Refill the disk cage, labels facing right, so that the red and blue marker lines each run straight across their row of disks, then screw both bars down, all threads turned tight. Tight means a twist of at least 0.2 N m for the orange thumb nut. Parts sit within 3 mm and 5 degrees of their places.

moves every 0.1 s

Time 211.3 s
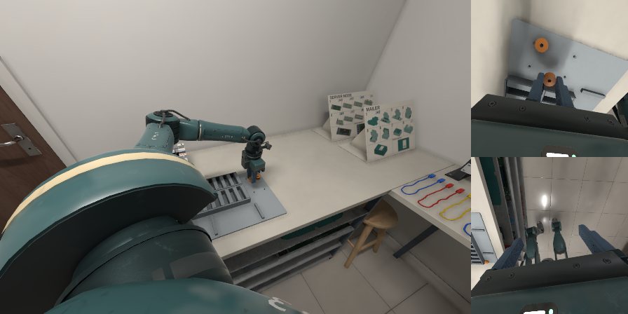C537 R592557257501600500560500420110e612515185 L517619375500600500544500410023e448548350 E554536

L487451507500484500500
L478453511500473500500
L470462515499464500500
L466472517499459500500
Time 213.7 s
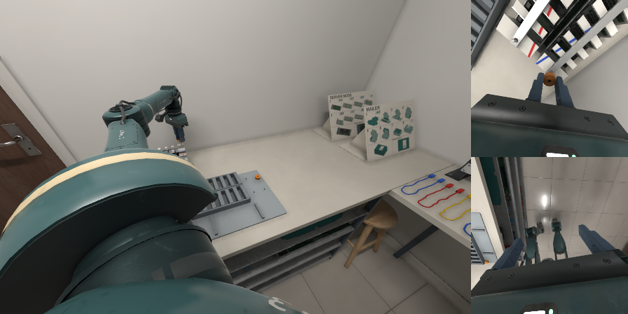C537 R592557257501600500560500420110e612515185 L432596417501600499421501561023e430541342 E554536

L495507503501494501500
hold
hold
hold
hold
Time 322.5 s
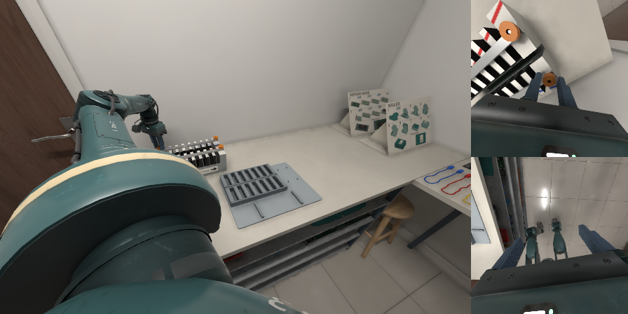C537 R592557257501600500560500420110e612515185 L407603408500600500411500545031e422531336 E554536

hold
hold
hold
L500500500500504500500
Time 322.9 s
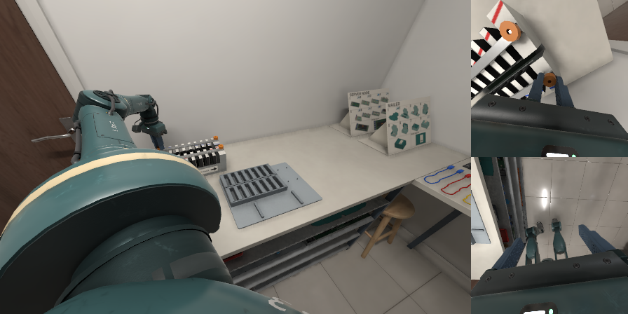C537 R592557257501600500560500420110e612515185 L408603408500600500411500545023e422531336 E554536

L500500500500523500500
L500500500500543500500
L500500500500551500500
L500500500500553501500
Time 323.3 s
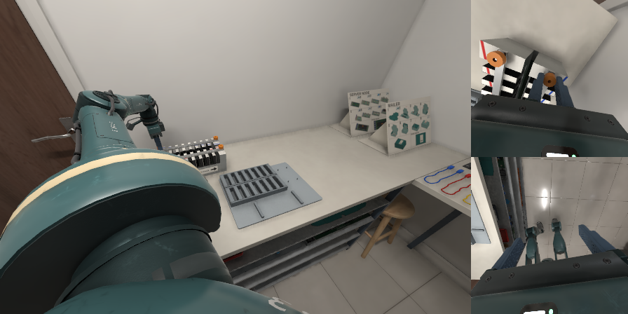C537 R592557257501600500560500420110e612515185 L408603408500600500454500589023e422532336 E554536

L500500500500553501500
L499500500500553500500
L499500500500554500500
L499500500500554501500
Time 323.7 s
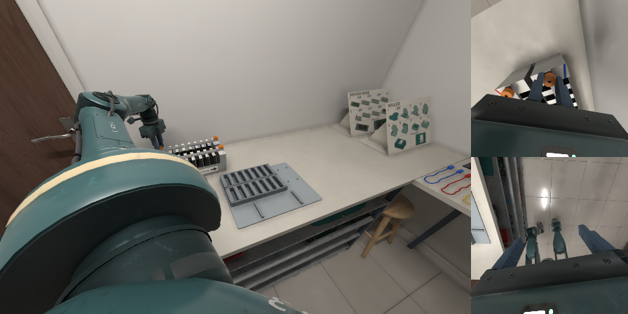C537 R592557257501600500560500420110e612515185 L408603408501600500532500595023e422532336 E554536

L500500500500553501500
L500500500500554501500
L499500500500553501500e498503499
L499500500500554501500
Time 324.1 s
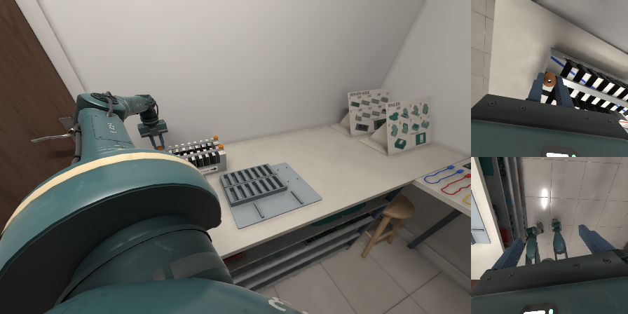C537 R592557257501600500560500420110e612515185 L408603408500600500590500543023e421533335 E554536

L499500500500554500500
L499500500500554501500
L500500500500554501500
L500500500500554501500
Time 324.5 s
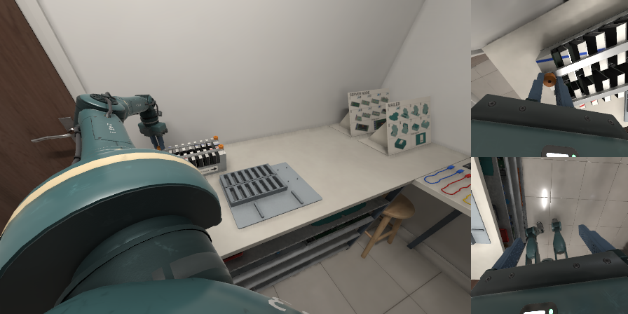C537 R592557257501600500560500420110e612515185 L408603408500600500593500464023e421533335 E554536

L499500500500554501500
L499500500500554501500
L499500500500553501500
L499500500500553501500
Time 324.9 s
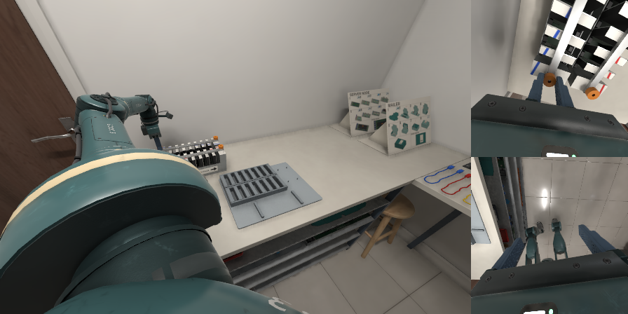C537 R592557257501600500560500420110e612515185 L408603408500600500548500412023e421533335 E554536

L499500500500554500500
L500500500500554500500
L500500500500554500500
L499500500500554500500
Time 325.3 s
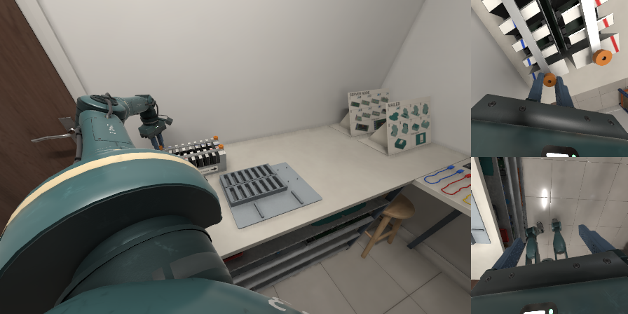C537 R592557257501600500560500420110e612515185 L408603408501600500460500408023e421534335 E554536

L499500500500554501500
L499500500500550501500e498502498
L499500500500532500500
L499500500500512500510
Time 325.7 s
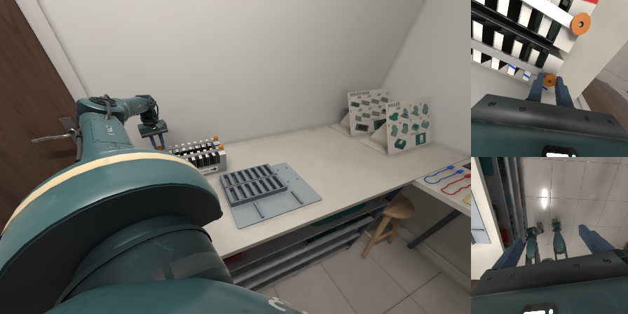C537 R592557257501600500560500420110e612515185 L408603408500600500417500444023e421535335 E554536

L499500499500502500508
hold
L501500500
L501500501500496500500
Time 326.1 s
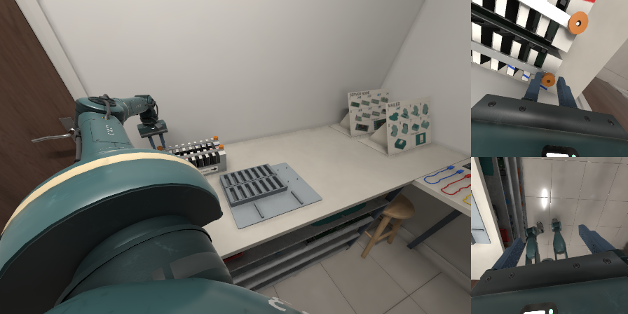C537 R592557257501600500560500420110e612515185 L408603408500600500416500445031e421535335 E554536

L501500500500477500500
L500500500500457500500
L500499500500448500500
L501500500500447500500
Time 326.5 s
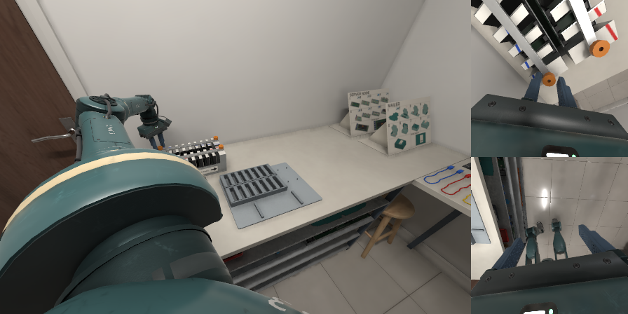C537 R592557257501600500560500420110e612515185 L408603408500600499465499406031e421534335 E554536

L500500500500447500500
L500500500501447500500
L500500500501446500500
L500500500500447500500
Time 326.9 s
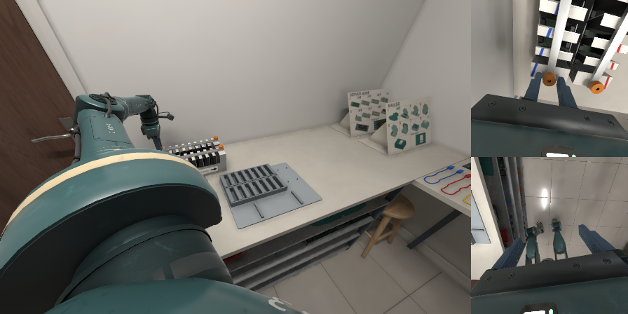C537 R592557257501600500560500420110e612515185 L408603408500600500543500410031e421533335 E554536

L500500501500447499500e501502500
L500500500500447499500
L500500500500446500500
L500500500500446500500
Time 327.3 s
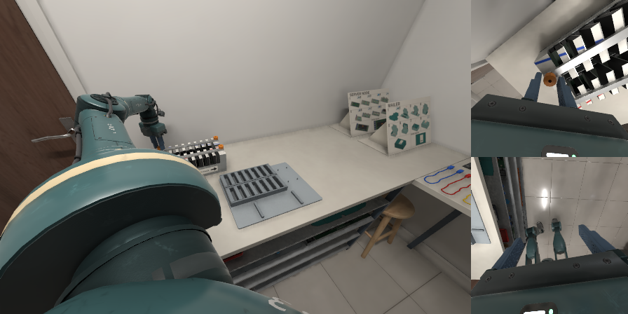C537 R592557257501600500560500420110e612515185 L408603408500600500591500459031e421533336 E554536

L500500500500447500500
L500499500500447500500
L500500500500447500500
L500500500500446500500e499502499
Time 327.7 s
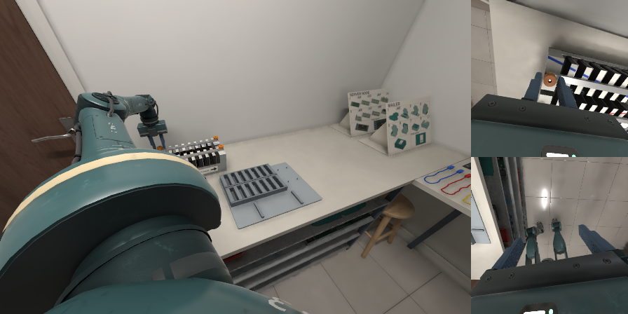C537 R592557257501600500560500420110e612515185 L407603408500600500589500546031e422533336 E554536

L500500500500446500500
L501500500500447500500
L500500500500447500500
L500500500500446500500
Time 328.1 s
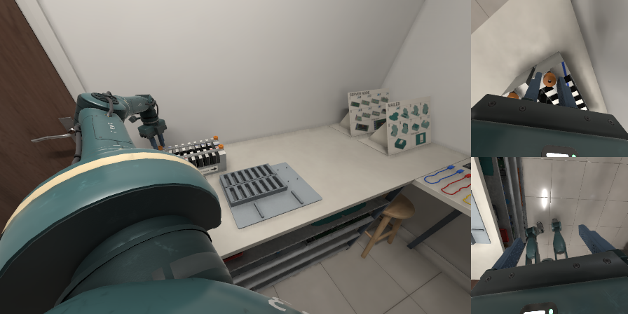C537 R592557257501600500560500420110e612514185 L408603408500600500528500596031e422533336 E554536

L500500500500446500500
L500500500500446500500
L500500500500447500500
L500499500501446500500
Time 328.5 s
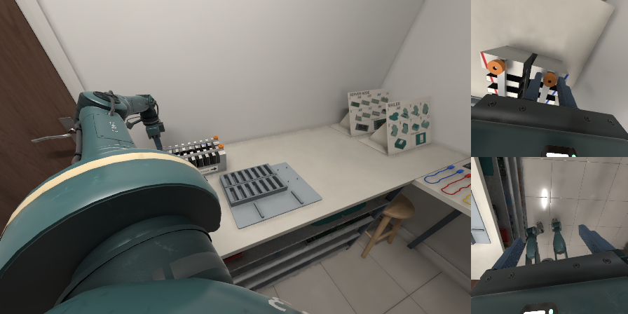C537 R592557257501600500560500420110e612514185 L408603408500600499459501591031e422532336 E554536

L500499500501446500500
L500500500500450500500
L500501501500469499500
L500501500
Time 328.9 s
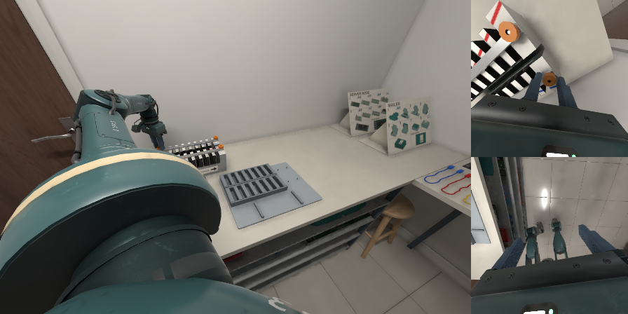C537 R592557257501600500560500420110e612514185 L407603408500600500411500545031e422531336 E554536

hold
hold
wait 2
L500500500500500500469
hold
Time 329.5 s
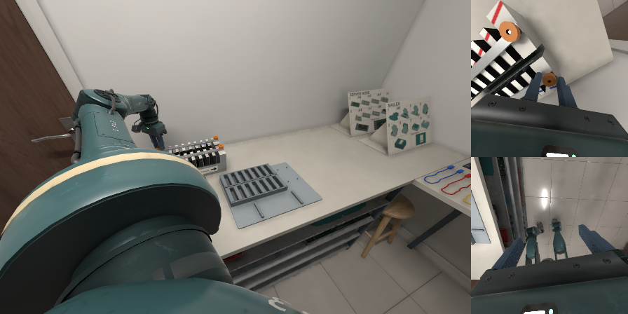C537 R592557257501600500560500420110e612515185 L408603408500600500411500545027e422531336 E554536

hold
hold
hold
hold
L500500500500512501500e497504499
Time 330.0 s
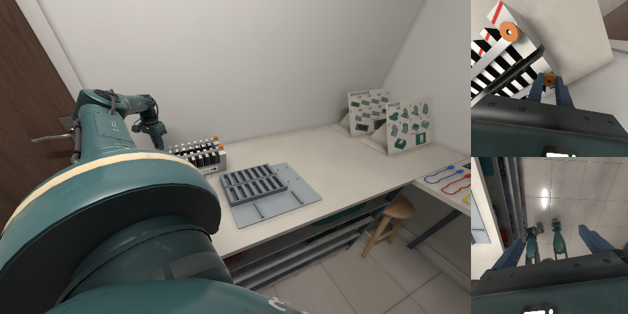C537 R592557257501600500560500420110e612515185 L408603408500600500412500547023e422531336 E554536

L500500500500533501500
L500500500500548500500
L500500500500553500500
L500500500500553501500
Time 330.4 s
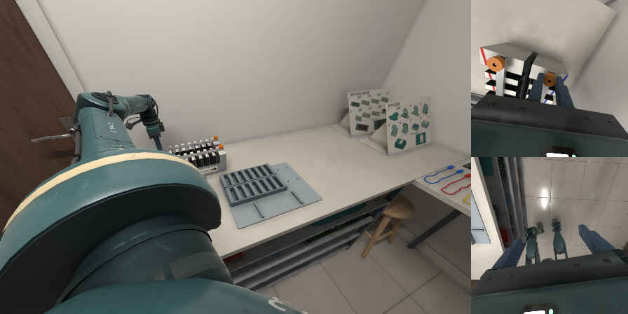C537 R592557257501600500560500420110e612515185 L408603408500600500463500593023e422532336 E554536

L500500500500554501500
L500500500500553501500
L500500500500554500500
L500500500500554500500
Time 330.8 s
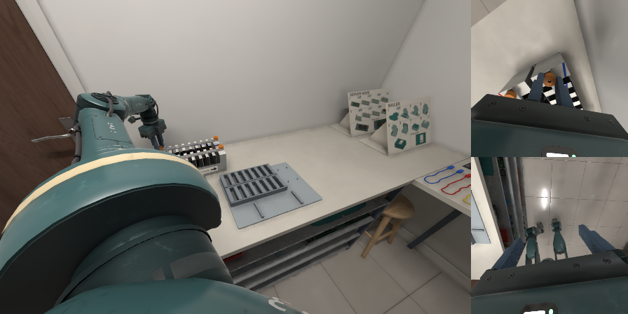C537 R592557257501600500560500420110e612515185 L408603408500600500541500591023e422533336 E554536

L500500500500554500500
L500500500500553501500
L500500500500553501500
L500500500500554500500
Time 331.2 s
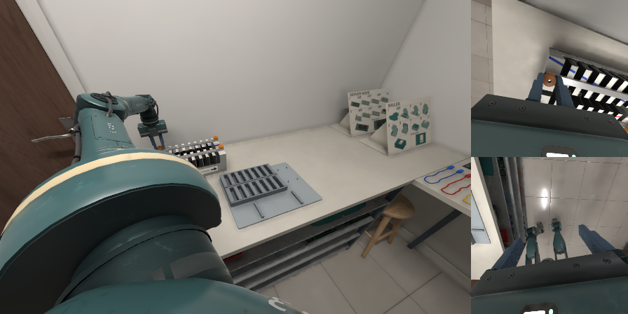C537 R592557257501600500560500420110e612515185 L408603408500600500590500543023e421533335 E554536

L499500500500553500500
L499500500500553501500
L500500500500553501500
L500500500500553501500
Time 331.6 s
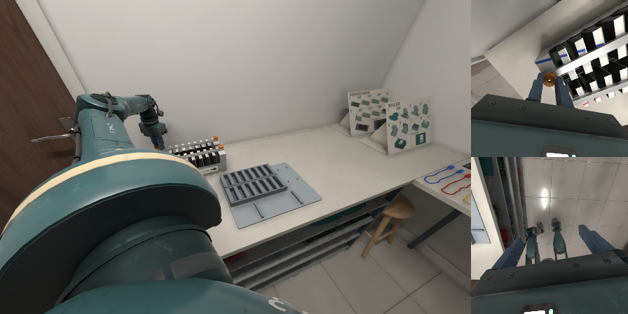C537 R592557257501600500560500420110e612515185 L408603408500600500594500465023e421533335 E554536

L499500500500554501500
L499500500500553501500
L499500500500553501500
L499500500500553501500
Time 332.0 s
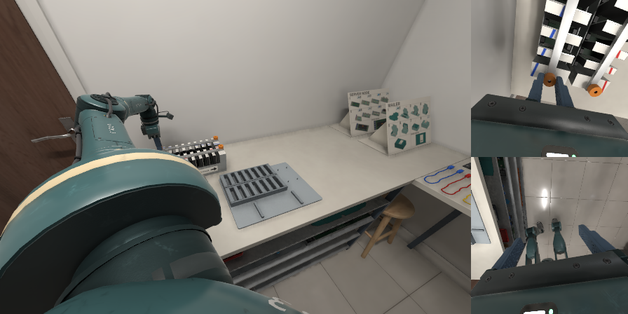C537 R592557257501600500560500420110e612515185 L408603408500600500531500405023e421533335 E554536

L499500500500554501500
L499500500500554500500e498504497
L499500500500554500500
L499500500500542500500
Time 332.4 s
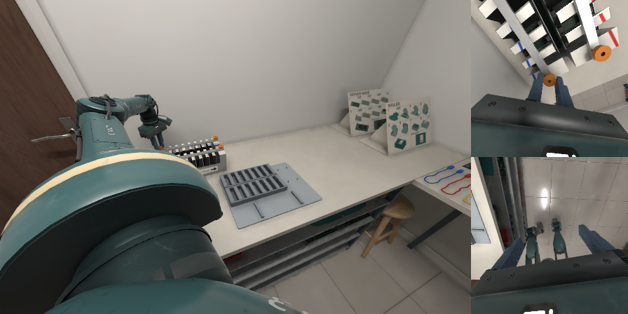C537 R592557257501600500560500420110e612515185 L408603408501600500463500407023e421535335 E554536

L499500500500521501500
hold
L500500499500502500500
hold
hold
